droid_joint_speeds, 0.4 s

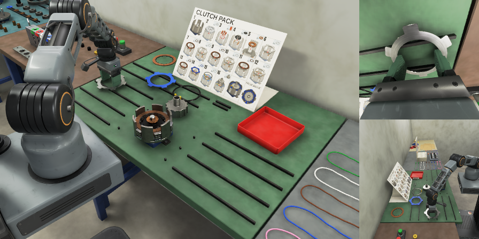R joints -48 64 67 0 49 41, 443 431 20, 0 1 -100, -13 99 1, 65. Torso joints 577. Base. Camera -63 -631 703, 50 60 -62, 76 -64 -1

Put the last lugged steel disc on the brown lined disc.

[0.08, -0.39, 0.50, 0.00, -0.11, -0.09, 0.24, 0.000, 0.000, 0.000, 0.000]
